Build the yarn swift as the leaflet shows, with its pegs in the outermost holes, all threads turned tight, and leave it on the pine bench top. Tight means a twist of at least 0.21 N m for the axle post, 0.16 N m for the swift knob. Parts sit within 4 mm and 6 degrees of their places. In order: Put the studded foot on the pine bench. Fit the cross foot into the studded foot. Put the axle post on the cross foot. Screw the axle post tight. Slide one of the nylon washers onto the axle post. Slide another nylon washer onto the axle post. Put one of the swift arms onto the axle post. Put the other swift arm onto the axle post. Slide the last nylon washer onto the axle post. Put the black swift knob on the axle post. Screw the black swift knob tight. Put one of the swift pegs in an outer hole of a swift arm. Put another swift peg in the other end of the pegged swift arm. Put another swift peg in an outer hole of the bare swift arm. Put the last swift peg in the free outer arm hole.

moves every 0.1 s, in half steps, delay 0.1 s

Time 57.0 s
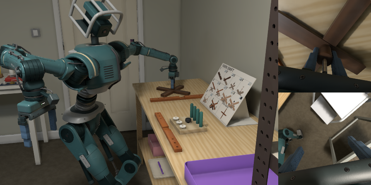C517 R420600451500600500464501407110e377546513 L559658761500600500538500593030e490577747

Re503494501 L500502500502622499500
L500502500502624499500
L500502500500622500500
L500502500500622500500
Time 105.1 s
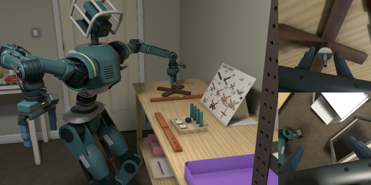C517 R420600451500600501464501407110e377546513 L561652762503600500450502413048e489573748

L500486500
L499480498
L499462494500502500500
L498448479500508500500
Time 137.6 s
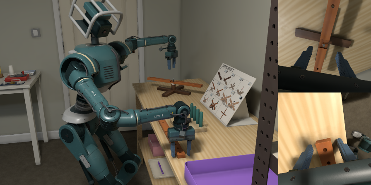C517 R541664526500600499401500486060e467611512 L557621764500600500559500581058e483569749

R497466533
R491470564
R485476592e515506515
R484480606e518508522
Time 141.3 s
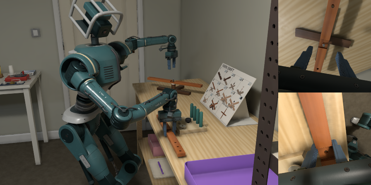C517 R533663576500600500401500485036e477617527 L557621764501600500560500580062e483570749

R530428505497488481500 L543492414479526495500
R548430509495474464500e514464488 L553490391474532493500
R561432513493466456500e513464486 L554488379472536494500
R563434516492464455500e510470488 L548484377470536495500
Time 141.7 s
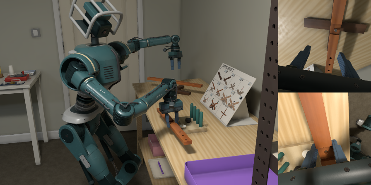C517 R539650577513599498404512476036e480611526 L565619748502599486572508569068e489572747

R560430520489464454500e509472491 L540480375469538494500
R557424522488464452500e508470489 L535478373468538494500
R550420526486462453500e508470489 L528474372468538494500
R545418530486462456500e506472490 L522470371467538493500
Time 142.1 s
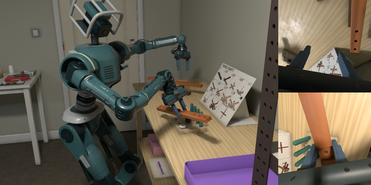C517 R551635580545589498422539451036e482605524 L574615722499594465588517544068e500576743

R537416532484464457500e507470492 L513466371467540493500
R530412536483464455500 L505462373465540494500
R522410538481464456500 L499458374463542495500
R516412539481464456500 L492454378460542494500e544508468
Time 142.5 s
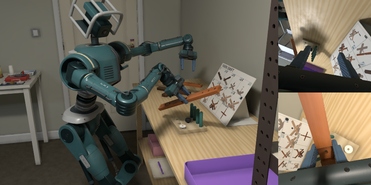C517 R560618587571570504454552428036e483599522 L576608695490583445597520513068e509579737

R509408543478464455500 L483448378459544495500e543504466
R502410546478464455500 L476444382459544495500e543510461
R492412549478466458500 L469438385456546494500e543518457
R486412550475466457500 L462434389454546495500e542516455
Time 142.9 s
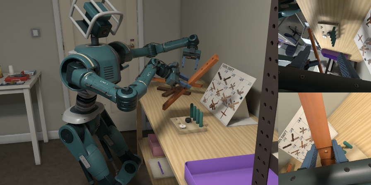C517 R562599596587546516490548413036e484593520 L573598669473566430596515477068e518581730

R479416550475468457500 L456432399452546496500e539514454
R471418552475468457500 L450428406450548495500
R465422553475468457500 L446424420448546496500
R458426554474470455500e500468491 L443424431446546497500
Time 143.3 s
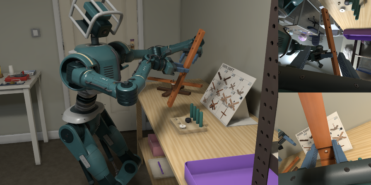C517 R558582606593522531524529407036e485587519 L564584648449541424583498444068e527584720

R451430553472470456500 L440428437447544499500
R444436552472470456500 L440440446454540499500
R438440553472470456500 L444464455470524500500
R436444550475474457500 L455488463
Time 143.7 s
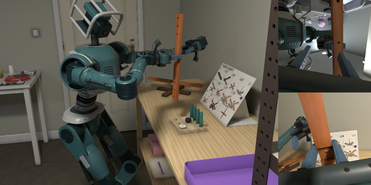C517 R548567617587501549549498413036e484581518 L552569635427516433562473426068e533588709

R446456540480480466500e500472496 L474500480498500501500
R461470530484484474500e497472495 L491502491500500500500
R481486515
R494496506498498496500 L502502499
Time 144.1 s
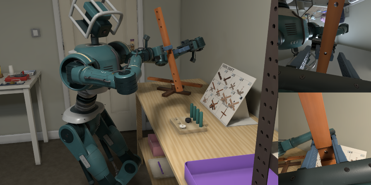C517 R537558626577488563558471424036e484575517 L545567630424512436558469425068e533590709

hold
hold
L494502494500500500490
L486504487
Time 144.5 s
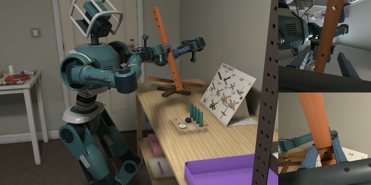C517 R536557627576488564558469425036e484574518 L545567629424512436559469425068e533590709

L478508480501500502500e498518496
L473508476e498526492
L471506475e499526489
L471504475e499524489
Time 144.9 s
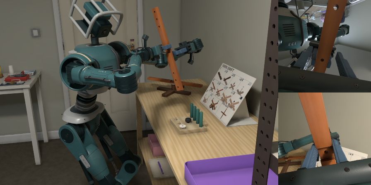C517 R536558627576488564558469425036e484574518 L541569625424512436559470425058e533593708

L475504479
L484504486
L492500493
hold
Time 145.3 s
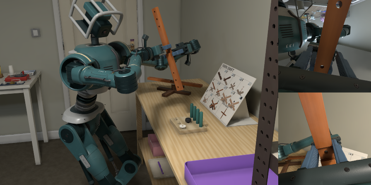C517 R536557627576488564558469425036e484574518 L536570621424512436559469425058e532597706

hold
L500500500500500500460
L500500500500500500460
L500500500500500500460
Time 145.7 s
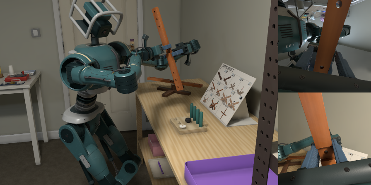C517 R536557627576488564558469425036e484574518 L536570621424512436559470425050e532597706

L500500500500500500460
L498500501500500500464
hold
hold
hold
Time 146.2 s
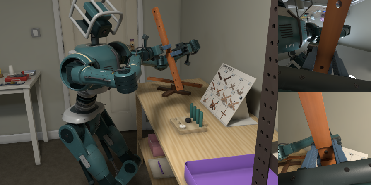C517 R536557627576488564558469425036e484574518 L536570621424512436559470425035e532597706

R502500499499500498522
hold
hold
hold
hold
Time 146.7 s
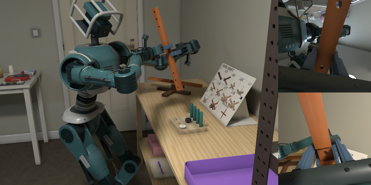C517 R536557626576488564558469425055e484574517 L536570621424512436559470425035e532597707

hold
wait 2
R494500497 L517500511503494494500
R489502492 L536504526509488484500
R484502486 L561520547516478471500
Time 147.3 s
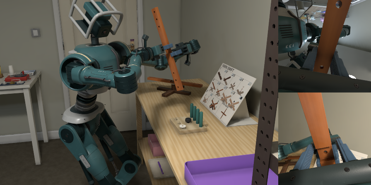C517 R536558626576488564558469425058e484575517 L537570622425514435559469425035e532596707

R482502483 L579540564522472464500
R475504479 L589546582525470462500
R475508475501502502500 L585544597526472464500
R494522467502508512500 L575544607527476465500
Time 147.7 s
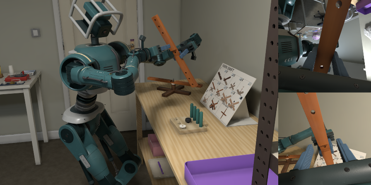C517 R532558623576488564558469425058e481575514 L552577634444539427564464432035e530590715

R520540460502516526500 L563548616527476465500
R537566446504524541500e485486488 L547554620530476466500
R542584435503530553500 L529558623531478468500
R535594425501534558500 L513556627531480472500
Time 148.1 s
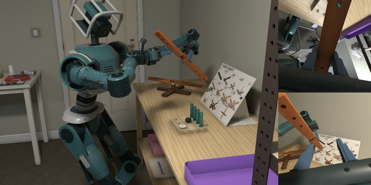C517 R534566615583500556554480419058e477575510 L566587658471564429566460436035e522585726

R523600424500534559500 L500552629529482478500
R507604424498534560500 L492548631530484480500
R490606426496532561500e485488488 L484544628529486482500
R473604428494530562500e485486488 L477540628527486488500
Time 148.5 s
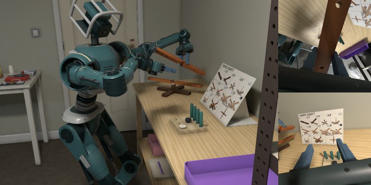C517 R539587599586536535538500407058e474574507 L567598684493582443567462437035e505579740

R461600430494528562500e483486489 L472540630527486490500
R445594434492524563500e483490489 L472538630526488493500
R433586438491522564500e485496488 L475536629526490493500e435460514
R419578441490520566500 L487534634525488496500
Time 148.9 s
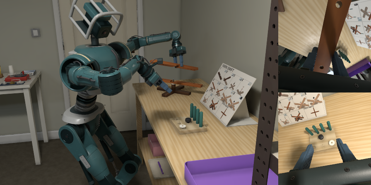C517 R532608585568572517517508402058e470571504 L562607711505591459570468436035e487567748

R409570444490516566500 L499538634525488500500
R400554449490514566500 L509538633526490502500
R398542452489510565500 L514538633526490502500
R412528463491506552500 L508540631526490507500
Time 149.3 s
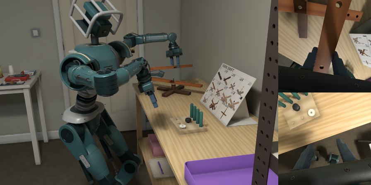C517 R513622573529596505501505400058e466572501 L562615739509597477574478437035e481564749

R439516474495504537500 L500546629523490510500
R467508486498502522500 L493560619523492513500
L490570605520494512500
L493570565511496508500
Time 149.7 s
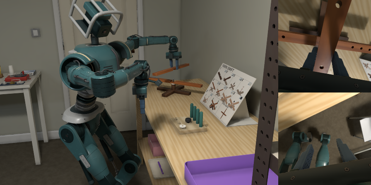C517 R499626567501600501497501400058e464572500 L562625766504600494579493439035e488567748

L498560526
L501536502
L501512497
hold
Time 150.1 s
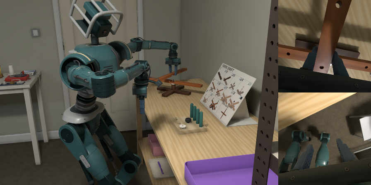C517 R499626567500600501497501400058e464573500 L561637775501600500580499440035e492571747

L501500497500500500500
hold
hold
L505502488
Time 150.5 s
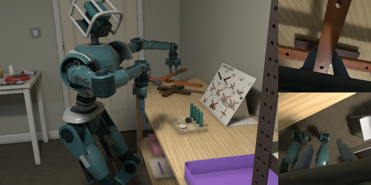C517 R499626567500600501497501400058e464573500 L561637774501600500580499440035e492571746

L511506478500498500500
L516512471
L516514474
L512514480500500500500
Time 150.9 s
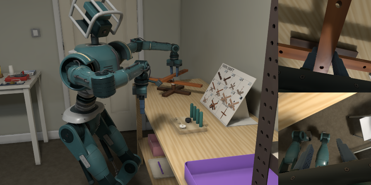C517 R499626567500600501497501400058e464572500 L564639770501600500581499441035e492571746

L506512490
L502508495
hold
hold
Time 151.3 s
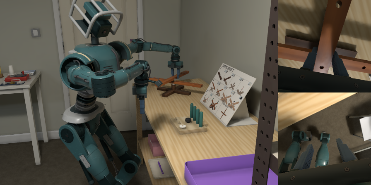C517 R499626567500600501497501400058e464573500 L565641768501600500581499441035e493573746

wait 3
L500500500503498501500
L500504500
L500506500
L498508501
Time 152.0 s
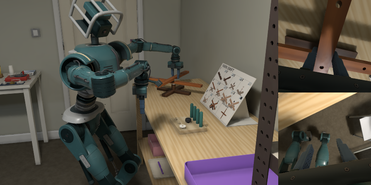C517 R499626567500600501497501400058e464573500 L565642768501600502581500442035e493573746

L500508500
L500508500
L500510500
L500510500
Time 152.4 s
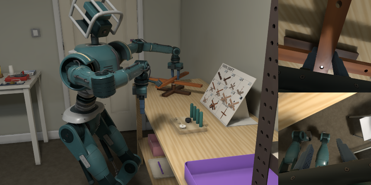C517 R499626567500600501497501400058e464573500 L565644768501600502581500442035e494573746

L499508498
L499508498
L500508500
L500500500
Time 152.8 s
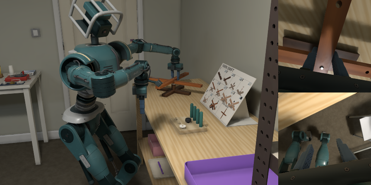C517 R499626567500600501497501400058e464572500 L565645768501600501581500442035e494573746

hold
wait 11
L499502498
hold
hold
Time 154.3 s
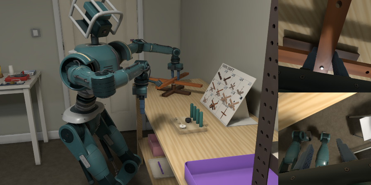C517 R499626567500600501497501400058e464572500 L565645768501600501581500442035e494573746

L502502499
hold
L503504501
hold
L500508500
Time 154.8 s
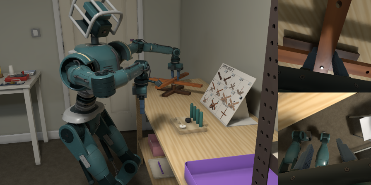C517 R499626567500600501497501400058e464573500 L565645768501600501581500441035e494574746

hold
L500502500500500500500
hold
hold
hold
